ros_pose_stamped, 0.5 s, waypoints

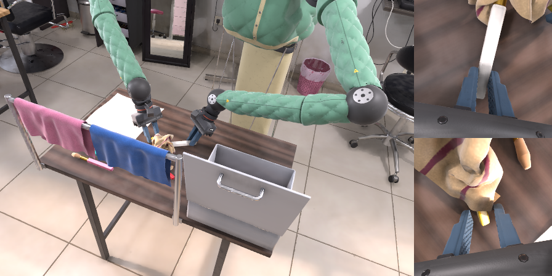R 702 -57 779, 9 41 -91, 98 -22 0, 30. L 618 75 788, 45 -21 -87, -42 -91 0, 15. Camera 1330 587 1653, -62 -38 -69, -60 80 10
right_pose: {position: {x: 0.7017, y: -0.0573, z: 0.7789}, orientation: {x: -0.763, y: -0.609, z: -0.168, w: 0.136}}
right_gripper: {position: 0.0300}
left_pose: {position: {x: 0.6184, y: 0.0751, z: 0.7875}, orientation: {x: 0.943, y: -0.208, z: 0.253, w: 0.055}}
left_gripper: {position: 0.0148}

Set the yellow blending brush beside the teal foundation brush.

right_pose: {position: {x: 0.7016, y: -0.0574, z: 0.7792}, orientation: {x: -0.763, y: -0.609, z: -0.168, w: 0.136}}
right_gripper: {position: 0.0000}
left_pose: {position: {x: 0.6181, y: 0.0749, z: 0.7878}, orientation: {x: 0.943, y: -0.208, z: 0.252, w: 0.057}}
left_gripper: {position: 0.0082}
